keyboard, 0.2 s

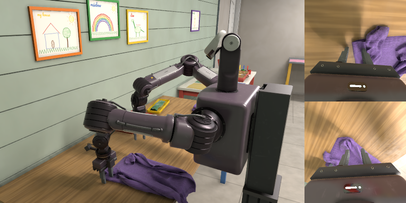R -64 576 1179, 0 100 -1, 97 0 24, 36. L -206 688 983, 5 99 9, 51 -10 85, 40. Base. Camera 1486, 0 31 95, 100 0 0

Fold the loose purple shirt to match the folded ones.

L> f2
